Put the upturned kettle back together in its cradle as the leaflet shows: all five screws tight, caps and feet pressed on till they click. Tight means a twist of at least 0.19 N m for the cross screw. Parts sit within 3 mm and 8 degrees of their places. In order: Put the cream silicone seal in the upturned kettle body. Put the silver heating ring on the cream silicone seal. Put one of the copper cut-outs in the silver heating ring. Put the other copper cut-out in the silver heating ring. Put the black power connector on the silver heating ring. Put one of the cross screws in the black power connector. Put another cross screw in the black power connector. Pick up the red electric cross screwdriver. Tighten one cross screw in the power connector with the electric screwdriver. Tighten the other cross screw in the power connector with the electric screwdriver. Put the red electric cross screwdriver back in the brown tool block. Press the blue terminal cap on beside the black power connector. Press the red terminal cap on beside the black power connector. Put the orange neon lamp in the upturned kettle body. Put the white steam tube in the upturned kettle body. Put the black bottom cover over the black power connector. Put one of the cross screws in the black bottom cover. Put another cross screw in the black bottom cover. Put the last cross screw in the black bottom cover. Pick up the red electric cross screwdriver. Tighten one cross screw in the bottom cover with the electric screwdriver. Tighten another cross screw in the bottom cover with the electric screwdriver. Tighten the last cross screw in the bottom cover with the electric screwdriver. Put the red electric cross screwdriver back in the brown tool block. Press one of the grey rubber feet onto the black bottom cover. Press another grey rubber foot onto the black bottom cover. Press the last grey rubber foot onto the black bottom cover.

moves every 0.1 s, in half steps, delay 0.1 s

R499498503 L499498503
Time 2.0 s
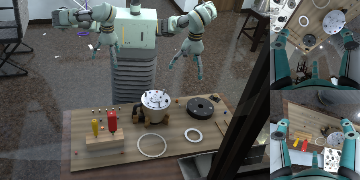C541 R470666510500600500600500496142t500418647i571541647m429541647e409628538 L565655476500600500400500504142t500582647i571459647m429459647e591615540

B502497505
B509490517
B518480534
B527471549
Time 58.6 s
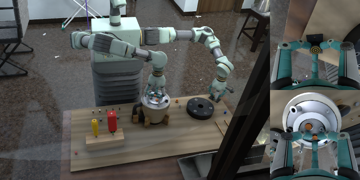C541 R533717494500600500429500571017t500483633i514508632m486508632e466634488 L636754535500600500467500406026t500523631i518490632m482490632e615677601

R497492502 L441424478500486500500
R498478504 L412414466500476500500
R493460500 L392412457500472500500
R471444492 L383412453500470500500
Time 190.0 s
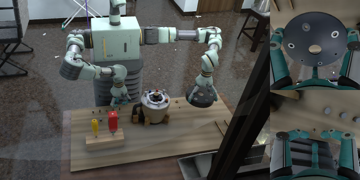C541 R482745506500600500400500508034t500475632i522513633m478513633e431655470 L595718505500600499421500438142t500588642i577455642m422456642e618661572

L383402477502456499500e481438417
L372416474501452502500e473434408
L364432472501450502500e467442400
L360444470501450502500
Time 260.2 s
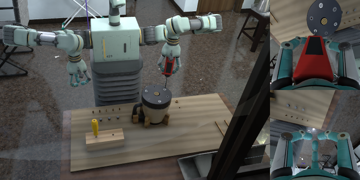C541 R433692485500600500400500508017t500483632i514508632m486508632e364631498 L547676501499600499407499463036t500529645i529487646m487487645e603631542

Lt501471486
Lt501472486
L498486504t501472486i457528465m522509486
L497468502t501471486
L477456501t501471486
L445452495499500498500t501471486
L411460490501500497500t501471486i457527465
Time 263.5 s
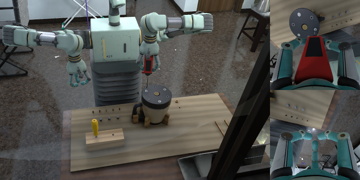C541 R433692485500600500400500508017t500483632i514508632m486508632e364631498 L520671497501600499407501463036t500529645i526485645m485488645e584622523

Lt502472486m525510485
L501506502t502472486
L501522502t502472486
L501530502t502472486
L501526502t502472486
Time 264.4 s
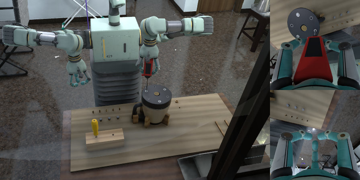C541 R433691485500600500400500508017t500483632i514508632m486508632e364631498 L520676497501600499407500463036t500529645i526485645m485488645e585625521

L503508501t501472486
L503506501t501472486
Lt501472486
Lt501472486
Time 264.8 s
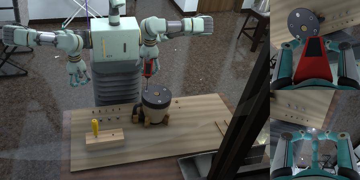C541 R433692485500600500400500508017t500483632i514508632m486508632e364631498 L520676497501600499407501463036t500529645i526485645m485488645e585625521

Lt501472486
Lt501472486
Lt501472486
Lt501472486
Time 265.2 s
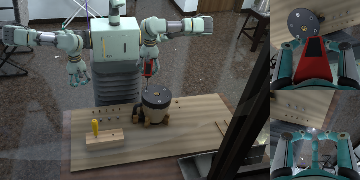C541 R433692485500600500400500508017t500483632i514508632m486508632e364631498 L520676497501600499407501463036t500529645i526485645m485488645e585625521

Lt501472486
L501506502t501472486
Lt501472486
Lt501472486
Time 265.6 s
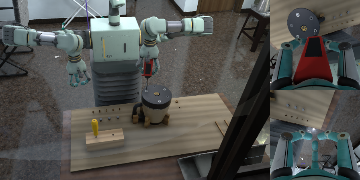C541 R433692485500600500400500508017t500483632i514508632m486508632e364631498 L520676497501600499407501463036t500529645i526485645m485488645e585625521

Lt501472486
Lt501472486
L502506503t501472486
Lt501472486
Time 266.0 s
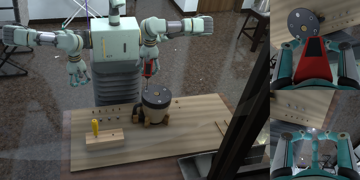C541 R433692485500600500400500508017t500483632i514508632m486508632e364631498 L520676497501600499407501463036t500529645i526485645m485488645e585625521

Lt501472486
Lt501472486
L501506502t501472486
Lt501472486
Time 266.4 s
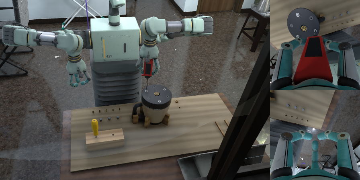C541 R433692485500600500400500508017t500483632i514508632m486508632e364631498 L520676497501600499407501463036t500529645i526485645m485488645e585625521

Lt501472486
Lt501472486
Lt501472487m525509486
L502506503t501472487
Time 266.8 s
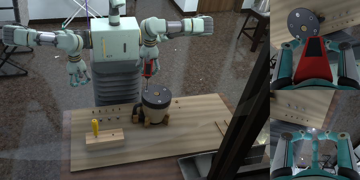C541 R433692485500600500400500508017t500483632i514508632m486508632e364631498 L520676497501600499407501463036t500529645i526485645m485488645e585625521

Lt501472487
Lt501472486
L501506502t501472486
Lt501472487
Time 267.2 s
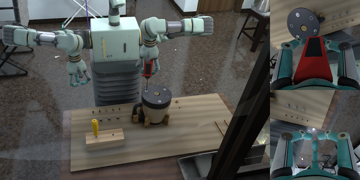C541 R433692485500600500400500508017t500483632i514508632m486508632e364631498 L520676497501600499407501463036t500529645i526485645m485488645e585625521

L501506502t501472487i459529465
Lt501472487m525508486
Lt501472487
Lt501472487
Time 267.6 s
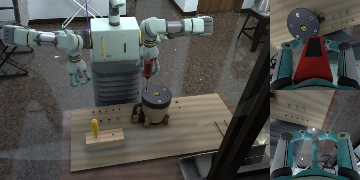C541 R433692485500600500400500508017t500483632i514508632m486508632e364631498 L520676497501600499407501463036t500529645i526485645m485488645e585625521

L502506503t501472487
Lt501472487
Lt501472487
Lt501472487
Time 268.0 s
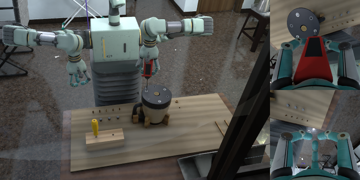C541 R433692485500600500400500508017t500483632i514508632m486508632e364631498 L520676497501600499407501463036t500529645i526485645m485488645e585625521

L501506502t501472487
Lt501472487
Lt501472487
Lt501472486
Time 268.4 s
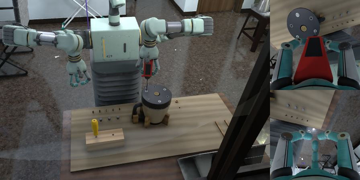C541 R433692485500600500400500508017t500483632i514508632m486508632e364631498 L520677497501600499407501463036t500529645i526485645m485488645e585626521

L502506503t501472486
Lt501472486
Lt501472487
Lt501472487
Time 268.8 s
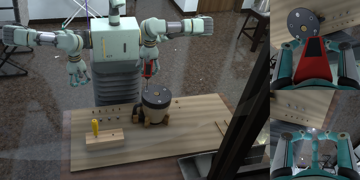C541 R433692485500600500400500508017t500483632i514508632m486508632e364631498 L520677497501600499407501462036t500529645i524483645m483489645e585626521

Lt501472487i460531464m527507486
Lt501472486i461532462m529505485
Lt501472486i463533463m530504485
L502506503t501472486i463533464m530504485
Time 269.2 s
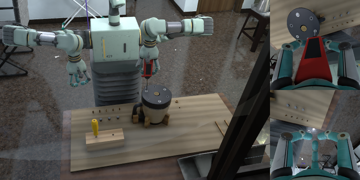C541 R433692485500600500400500508017t500483632i514508632m486508632e364631498 L520677497501600499408500462036t500529645i522483644m481490645e585626521

Lt501472486i464533465m530503485
hold
hold
hold
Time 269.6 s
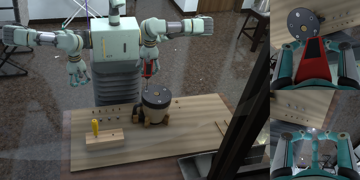C541 R433692485500600500400500508017t500483632i514508632m486508632e364631498 L520677497501600499408500461036t500529645i521481644m480491646e586626521

Lt501472486i465535465m531501485
hold
Lt501472487i467536466m533499485
hold
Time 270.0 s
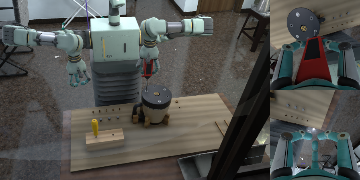C541 R432692485500600500400500508017t500483632i514508632m486508632e364631498 L520677497501600499408500461036t500529645i520481644m480491646e586626521

hold
L501502502502490499500t501472486i468537466m533499484
L501500502502478499500
L498500501500466500500
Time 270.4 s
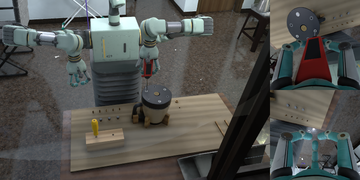C541 R433692485500600500400500508017t500483632i514508632m486508632e364631498 L520677497501600500411501455036t500529645i522483644m482488645e585626521

L498500501500460500500
L498500501500458500500
L499500503500458500500t501472486i463534466m527503486
L499500503500456500500
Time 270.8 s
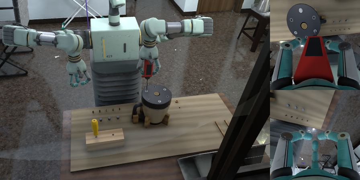C541 R433692485500600500400500508017t500483632i514508632m486508632e364631498 L520677497501600500421501439036t500529645i528487645m487486644e585626520

L499500503499458498500t501472486i460531466m523505487
L499498503499468498500t501472486m521506488
L499496503t501472486i458530466
L499492503t501472486i458529466
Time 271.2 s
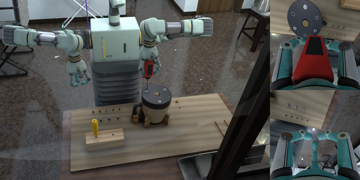C541 R433692485500600500400500508017t500483632i514508632m486508632e364631498 L519677497501600500434501425036t500529645i529487645m488486644e585626520

L501490502t501472486m521507488
Lt501472486
L500490504500500500500t501472486
L500490504t501472486m521508488
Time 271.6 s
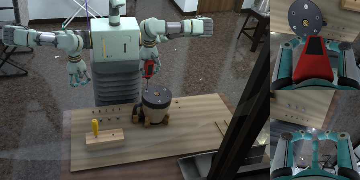C541 R433692485500600500400500508017t500483632i514508632m486508632e364631498 L520676497501600500434501425036t500529645i529487645m488486644e585626520

Lt501472486i457528466
Lt501472486
Lt501472486m521508487
L501494502t501472486m521509487
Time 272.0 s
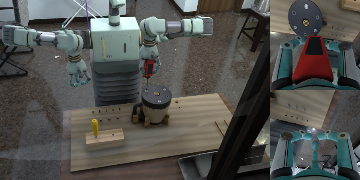C541 R433692485500600500400500508017t500483632i514508632m486508632e364631498 L520676497501600500434501425036t500529645i529487645m488486645e585626520

L498478501500502500500t501472486
L495462496500506500500t501472486
L483460485500518500500t501472486i457528466m521509487
L472472470500532500500t501472486
L463490457500544500500t501472486m521510487
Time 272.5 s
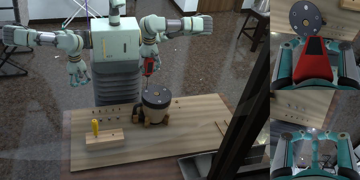C541 R433691485500600500400500508017t500483632i514508632m486508632e364631498 L518671495501600500429501430036t500529645i529487645m488487645e582623520

L458504449498550501500t501472486i457527466
L456514445498552501500t501472486
L456520445498552501500t501472486
L457524447498554501500t502472486
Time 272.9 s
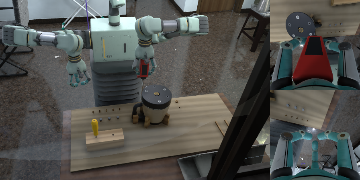C541 R433692485500600500400500508017t500483632i514508632m486508632e364631498 L512672487501600500415501448036t500529645i528486645m487487645e575623514

L457524447498554501500t502472486i457527465m521510486
L457526447498554501500t502472486m521511486
L457528447498552501500t502472486
L457530447498552501500t502472486
